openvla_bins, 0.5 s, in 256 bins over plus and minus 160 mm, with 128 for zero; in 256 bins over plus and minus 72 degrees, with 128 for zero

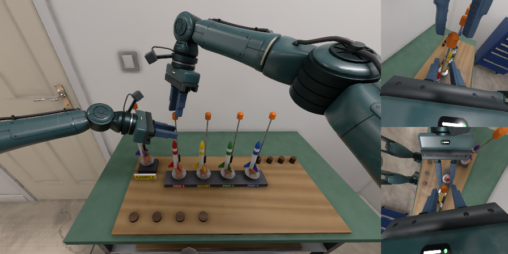R -45 -52 463, -21 87 45, -51 -49 71, 33. L -59 16 504, 87 20 45, 28 55 -79, 26. Base. Head 0 35. Camera 576, 0 -82 -57

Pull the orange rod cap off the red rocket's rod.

128 136 134 128 128 128 76 137 130 133 128 128 128 60 128 128 128 128 128
